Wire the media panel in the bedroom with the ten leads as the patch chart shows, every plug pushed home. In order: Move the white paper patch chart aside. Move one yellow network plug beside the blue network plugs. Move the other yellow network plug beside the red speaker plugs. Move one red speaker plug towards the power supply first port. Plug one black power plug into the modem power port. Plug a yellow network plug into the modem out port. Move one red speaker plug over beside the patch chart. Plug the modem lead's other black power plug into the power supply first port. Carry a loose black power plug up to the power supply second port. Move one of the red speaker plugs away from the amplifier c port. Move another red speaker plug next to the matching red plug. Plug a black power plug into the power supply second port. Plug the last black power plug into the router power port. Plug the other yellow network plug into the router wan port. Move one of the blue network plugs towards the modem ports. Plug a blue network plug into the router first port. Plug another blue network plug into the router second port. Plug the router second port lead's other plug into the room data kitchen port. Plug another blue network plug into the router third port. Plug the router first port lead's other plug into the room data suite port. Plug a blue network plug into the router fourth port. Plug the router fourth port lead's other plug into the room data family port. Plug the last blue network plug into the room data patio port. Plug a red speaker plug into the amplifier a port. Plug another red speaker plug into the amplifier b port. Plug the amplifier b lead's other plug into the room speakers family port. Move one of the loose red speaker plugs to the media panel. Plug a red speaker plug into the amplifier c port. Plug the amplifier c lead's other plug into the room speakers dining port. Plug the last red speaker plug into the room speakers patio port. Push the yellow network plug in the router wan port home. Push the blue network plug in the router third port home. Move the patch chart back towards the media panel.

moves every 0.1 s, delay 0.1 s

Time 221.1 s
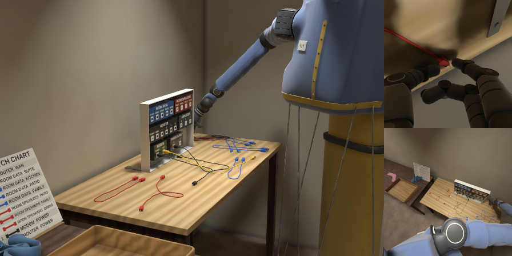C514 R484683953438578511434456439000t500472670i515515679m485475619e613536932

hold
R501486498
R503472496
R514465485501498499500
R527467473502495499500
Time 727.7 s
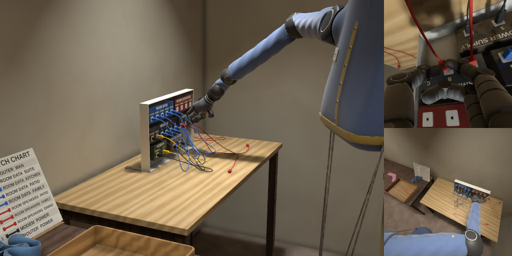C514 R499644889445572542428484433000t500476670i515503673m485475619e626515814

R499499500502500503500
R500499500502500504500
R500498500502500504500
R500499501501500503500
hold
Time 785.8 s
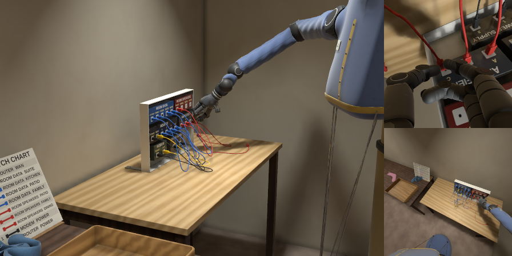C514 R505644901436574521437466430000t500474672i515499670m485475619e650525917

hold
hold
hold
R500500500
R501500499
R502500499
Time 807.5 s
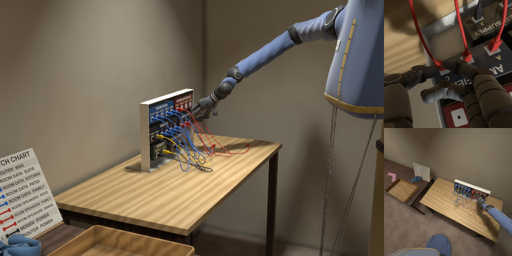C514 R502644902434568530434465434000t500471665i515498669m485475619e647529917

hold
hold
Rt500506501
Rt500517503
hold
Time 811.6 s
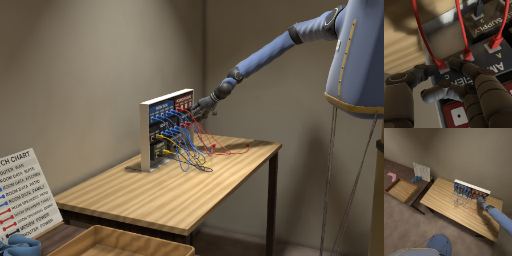C514 R501644903433568530434464434000t500470673i515510678m485475619e648529917

R501500498i500502496
R512498494i500502498
R524495490i500501500
R537490487500502500500i500499502
R546488485500504500500i500499503
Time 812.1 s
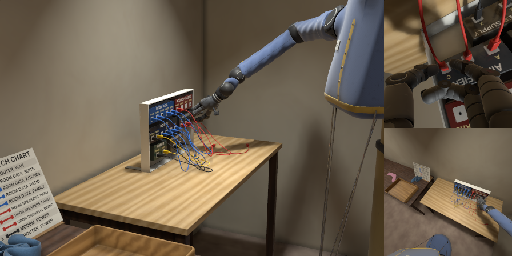C514 R507643901433567531434464434000t500470673i515512675m485475619e651523918

R551486487500506500500i500500502
R551487491500508500500i500501502
R547491502498514500500
R542498515496520500500e511487501
R532506527495525500500
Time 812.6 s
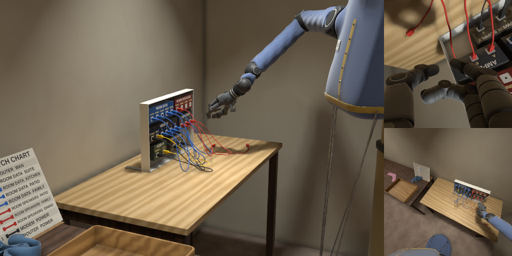C514 R532637898439568541424463447000t500471673i515512678m485475619e659509919

R523511536495528500500
R515516539495529499500
R509520539495529500500
R505526536495529500500
R501532534495529501500
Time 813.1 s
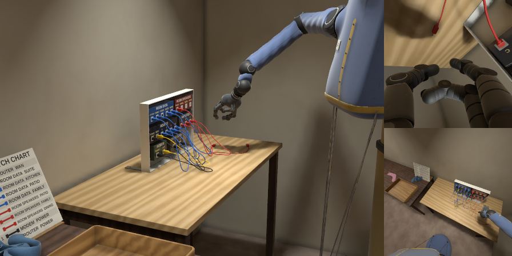C514 R542644918462572557409458492000t500471673i515512678m485475619e653520918

R497538531496529501500
R493543527497528501500
R489547517497526501500
R487547506498524502500
R487539493499517502500
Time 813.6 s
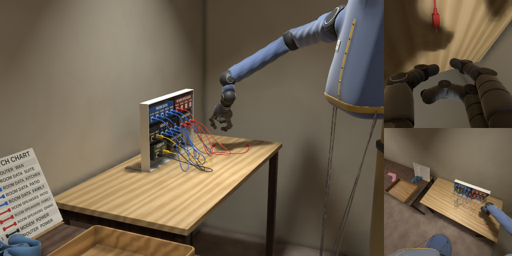C514 R539666931489577563418457538000t500471673i515512678m485475619e635545911

R489529484500510501500
R493518483500506500500
R495511487
R498505493
hold
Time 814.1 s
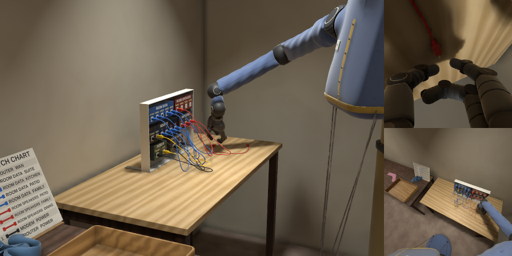C514 R535677926497577563425456550000t500471673i515512678m485475619e627556906

hold
hold
Rt500489499
Rt500500497
hold
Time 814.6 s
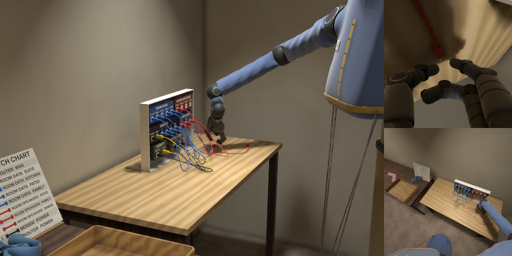C514 R535678925497577563425456550005t500466673i515512678m485475619e626557906

Rt500506498
hold
hold
hold
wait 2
R499502495500503500500
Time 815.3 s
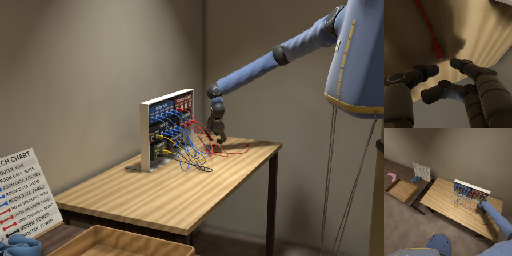C514 R535678925497577563425456550000t500471670i515512678m485475619e626557906

R497504491500505500500
R495506489500506500500
R496506490500505500500
R498508491500504500500
R499509494500503500500
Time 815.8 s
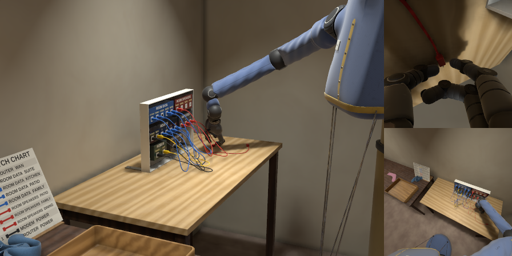C514 R533681921502578563430456556000t500471670i515512678m485475619e621563902

R500508496500502500500
R501505498
R501503499t500501498
Rt500502496
Rt500500496
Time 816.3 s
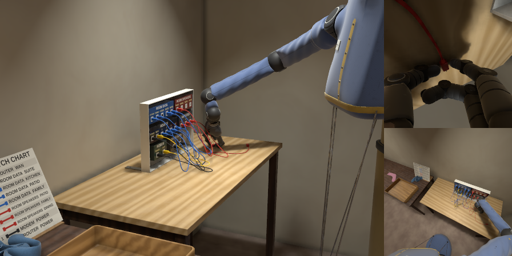C514 R532683921504578563430457557000t500474667i515512678m485475619e619565900

Rt500499496
Rt500499499
R502500498501500501500t500499503
R502500498502500502500t500499505i500501500
R502499498502500502500
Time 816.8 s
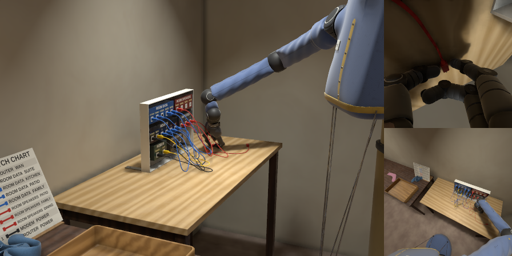C514 R532683920503577563431456557000t500474666i515512678m485475619e619565900

Rt500500503
Rt500500501i500499500
R501501501t500500499i500499500
Rt500499497i500493497
Rt500498496i500481490
Rt500497496i500481489
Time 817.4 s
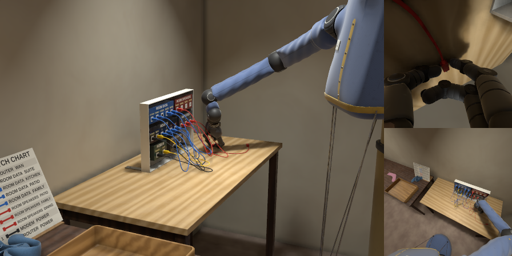C514 R532683920502577564431454557000t500475666i515511678m485475619e620565900

Rt500497496i500482488
Rt500500498i500478485
Rt500505499i500478484
Rt500509501i500479484
Ri500479484
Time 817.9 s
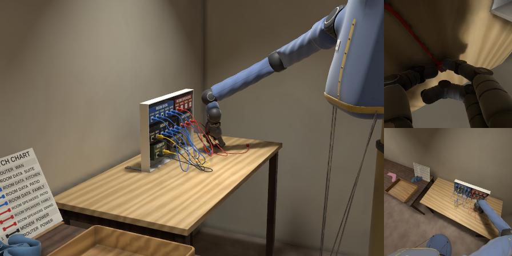C514 R532683920502577564431454557000t500470663i515497669m485475619e620565900

hold
hold
hold
hold
R504492505
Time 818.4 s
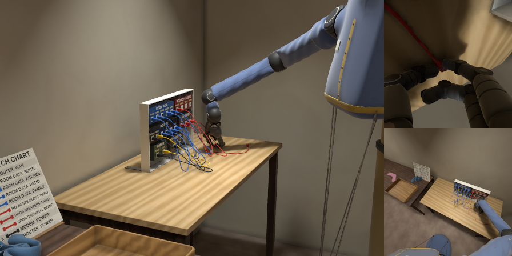C514 R533683920502577564431455557000t500470665i515498670m485475619e620565900

R507483512
R512474523500499501500
R515469528500497500500
R517463529500495499500
R516461523500494499500
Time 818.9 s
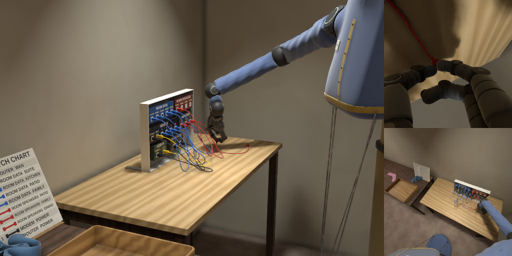C514 R538672930500576564430454554000t500471667i515482657m485475619e629552908

R513457514500491499500
R510454504500488499500
R507460497500489499500
R504479496500494499500
hold
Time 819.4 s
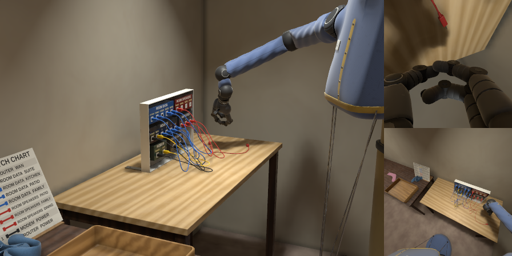C514 R542652935491576564421455542000t500472667i515482657m485475619e640536915

hold
R500500500
hold
hold
hold
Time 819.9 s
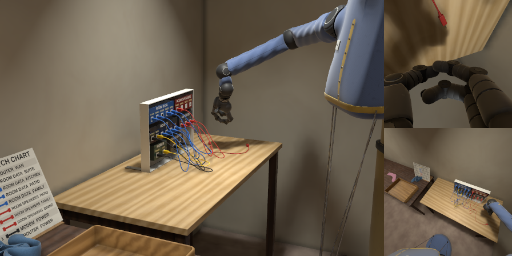C514 R542651935491577564420456541000t500472667i515482657m485475619e641535915

Rt500500503i500518513
Ri500522514
Rt500500503i500523514
Ri500517510
Ri500511507
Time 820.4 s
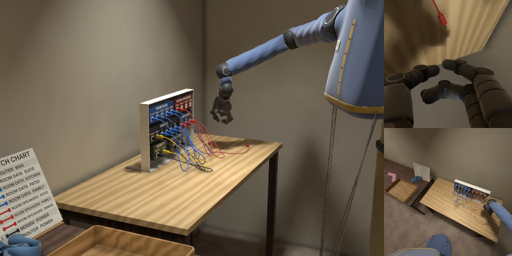C514 R542651935491577564420456541000t500471670i515503672m485475619e641535915

Ri500507505
hold
hold
hold
R494507499500497500500
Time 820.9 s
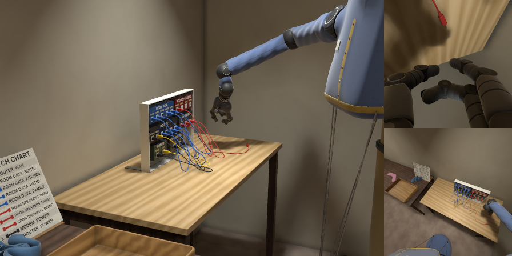C514 R542651935491577564420456541000t500471670i515512678m485475619e641535915

R487515499500493500500
R480524498500489500500
R475530498499487501500
R476535496499488501500
R480536494499490501500
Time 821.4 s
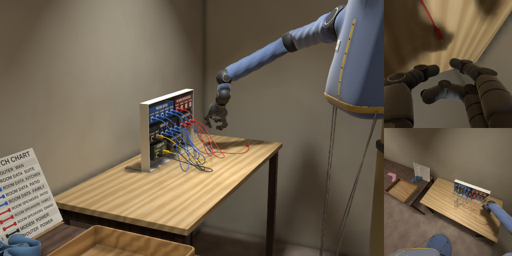C514 R532662935482577561415457529000t500472670i515512678m485475619e640539914

R487533492500493501500
R493527492500496501500
R498520493
R500513494
R500506497
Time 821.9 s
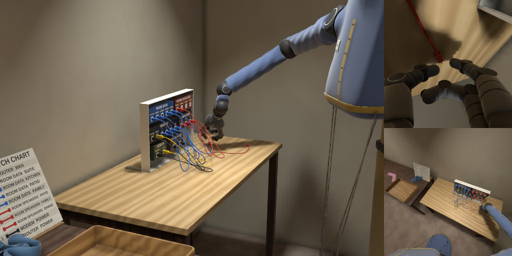C514 R527677932477577559413456522000t500472670i515512678m485475619e636548911

hold
hold
hold
R502503499
R503508500
R503511500500501500500
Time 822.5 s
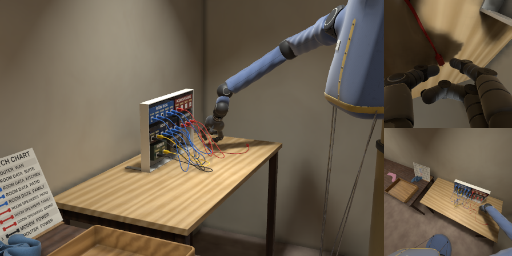C514 R527679932476577559413456522000t500472670i515512678m485475619e636549911

R503510499
R502507499
R502504500
R501502499
R501501499t500502497
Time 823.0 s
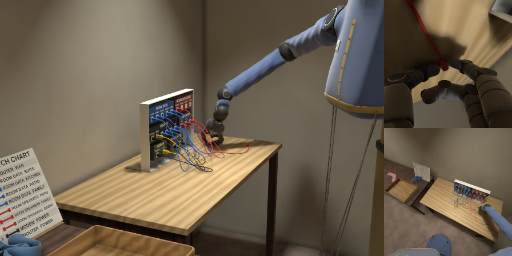C514 R527682932477577559413456523000t500472670i515512678m485475619e636551910

Rt500500496
Rt500499496
Rt500499500
R501500500t500499502
R501501501500500501500t500500503
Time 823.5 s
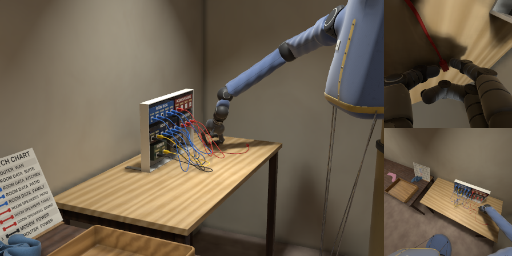C514 R527683932477577559413456523000t500472667i515512678m485475619e636552910

Rt500500502
Rt500501501
Rt500502499
Rt500503496
Rt500502495i500488492
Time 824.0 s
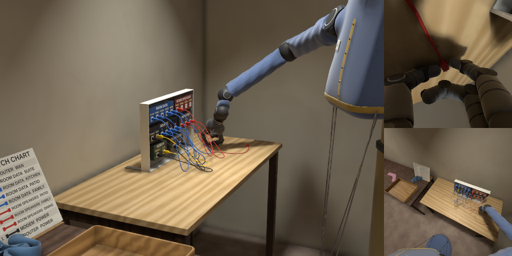C514 R527683932476577559413456523000t500475667i515512678m485475619e636552910

Rt500499499i500480489
Rt500497503i500481489
Rt500497504i500478485
Rt500499504i500478485
Rt500503502i500478485
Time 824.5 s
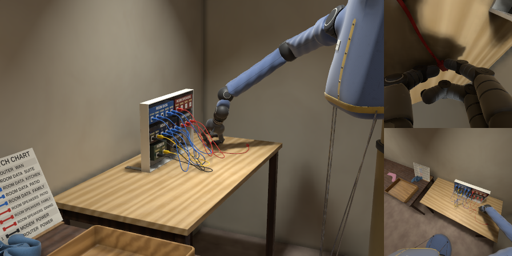C514 R527683932476577559413456523000t500471668i515500670m485475619e636551910

Rt500507499i500479484
Rt500511495i500479484
Rt500513494
hold
hold
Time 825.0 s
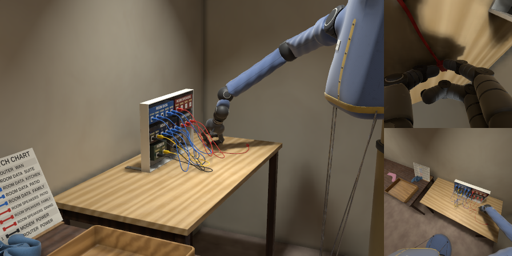C514 R527683932476577559413456523000t500472667i515499670m485475619e636551910

hold
Rt500502502i500515509
Rt500504500i500521509
R501501499t500506499i500526510
Rt500503499i500518506
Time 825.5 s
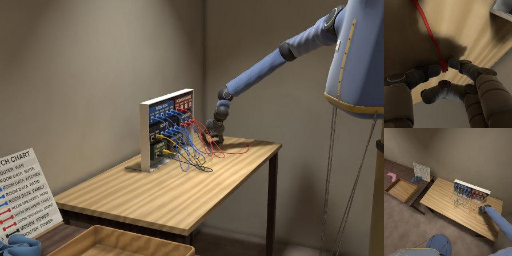C514 R527683932476577559413456523000t500476667i515517678m485475619e636552910

Rt500499500i500500501
Rt500495502i500490498
Rt500495503
Rt500496503i500493498
Rt500497501
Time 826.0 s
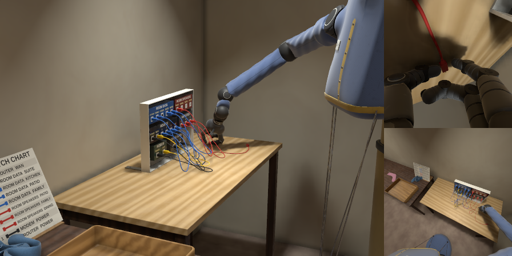C514 R527683932476577559413456523000t500474668i515515679m485475619e636551910

Rt500498498
Rt500497496
Rt500496496
R501499499t500498496
R501496499t500503496
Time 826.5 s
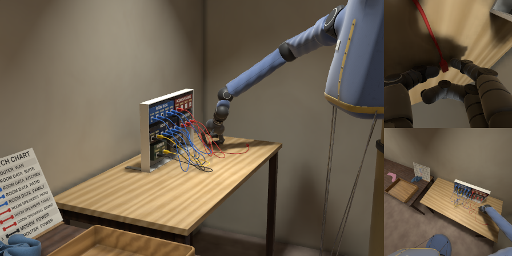C514 R527683932476577559413456523000t500471664i515513678m485475619e636551910

R501493499t500503501
R501491499t500502505
R501492499t500499506
R501495499t500499505
Rt500498503
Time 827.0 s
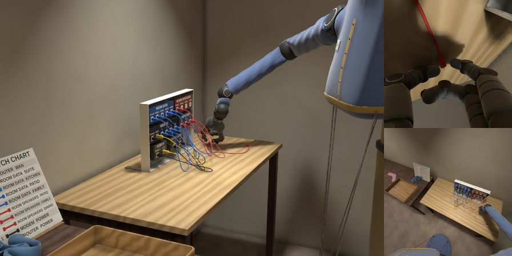C514 R527680932476577559413456523000t500473668i515513678m485475619e637550911

Rt500499502
Rt500499501
hold
R501499499
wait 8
R501503499500506500500
R500507498500510499500e484516492
R499508498500508499500
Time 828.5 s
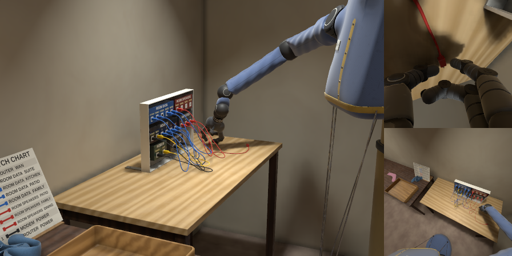C514 R527681932479577560415456527000t500471670i515513678m485475619e634553909

R500505499
R502503500
Rt500502498
Rt500502496
Rt500499496
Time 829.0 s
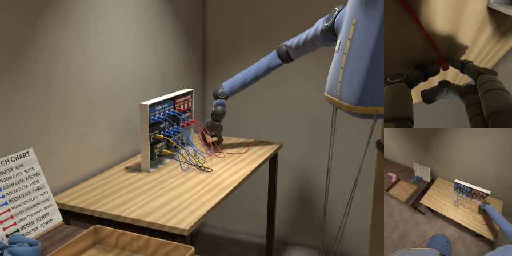C514 R527683932483578561416457532000t500473669i515513678m485475619e632555908

Rt500500499
R501500499t500499502
Rt500499503
R501501499t500499503
R500501500500501501500t500500501
R500501500t500501499
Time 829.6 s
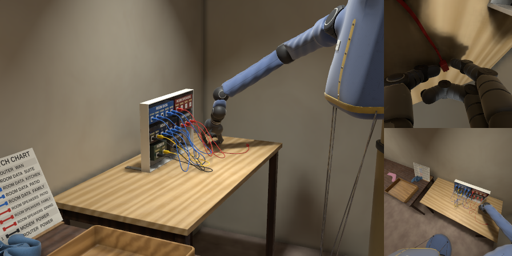C514 R527683932483578561416457532000t500473668i515513678m485475619e632555908

Rt500502496
Rt500501496i500489494
Ri500479489
Rt500498502i500481489
Rt500498504i500480487
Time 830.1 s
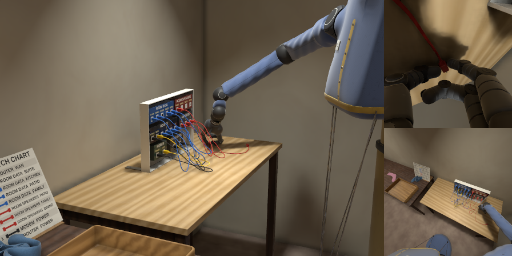C514 R527683932483577561416456532000t500474665i515503673m485475619e632555908

Rt500501504i500478485
Rt500505502i500478485
Rt500509499i500478484
R502502499t500512496
Rt500514494
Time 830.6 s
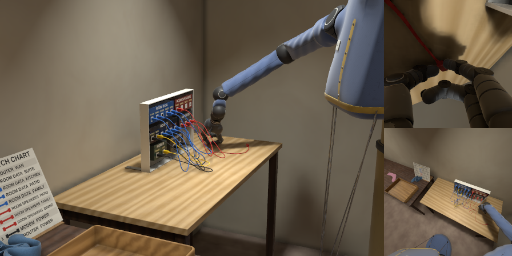C514 R527683932483578561416456532000t500471669i515499670m485475619e632555908

hold
hold
hold
R501493499
R502484499
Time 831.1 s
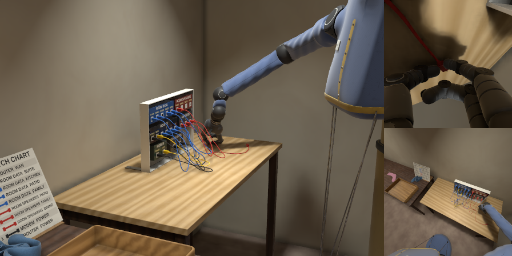C514 R527683932483577561416456532000t500473667i515500671m485475619e632555908

R503474499500499500500
R505468498500498499500
R505465496501497499500
R506465496501496499500
R508466495500494499500
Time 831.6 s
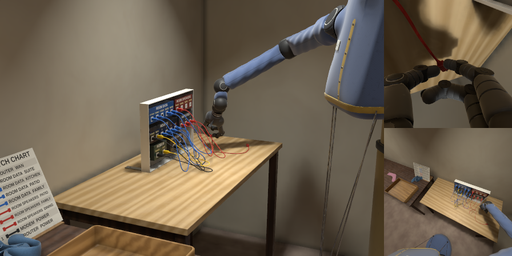C514 R529668931481577561415456529000t500473667i515500671m485475619e637545912

R510466494500493499500
R511466493501491499500
R511467493501490499500
R511467493501490499500
R510468493501490498500
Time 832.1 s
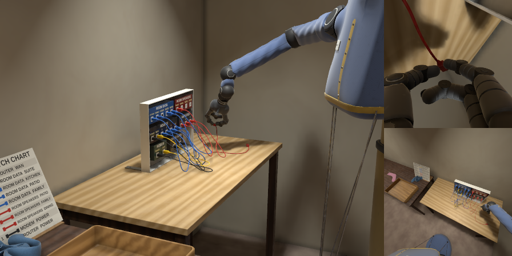C514 R533652929474577559411458517000t500473667i515500671m485475619e645532916

R509473493500491498500
R507478494500493499500
R506485496500496500500
R505490497500497500500
R502495498
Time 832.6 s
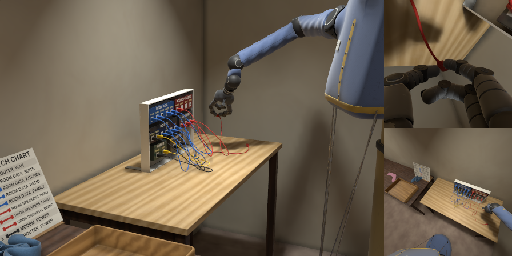C514 R537639926468577555409459503000t500473667i515500671m485475619e653517918

R501498499
hold
hold
R501491491500496499500
R499483483501492499500
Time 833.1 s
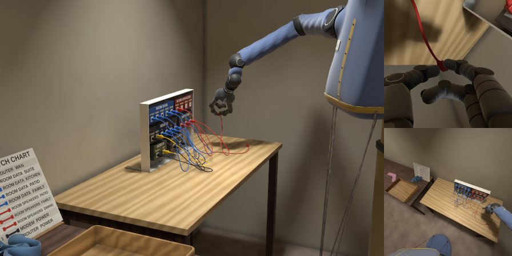C514 R537637924467577554408460501000t500473667i515500671m485475619e654516918

R498474474502487499500
R497469467502484498500
R495466465502483498500
R493468464502482499500
R490471463502482499500
